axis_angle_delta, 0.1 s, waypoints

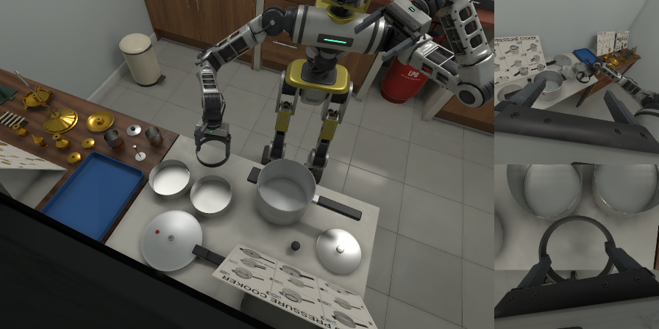R 464 -359 86, 28 0 -96, 1 -100 0, 102. L 286 71 498, 54 -72 -43, -80 -61 3, 110. Base. Camera 989 -122 941, -50 -10 -86, -22 98 2

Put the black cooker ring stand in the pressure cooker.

right position: 1.3 3.5 6.3; rotation: 0.04 0.13 -0.99 1.3; gripper: 10.5
left position: 0.0 0.0 0.0
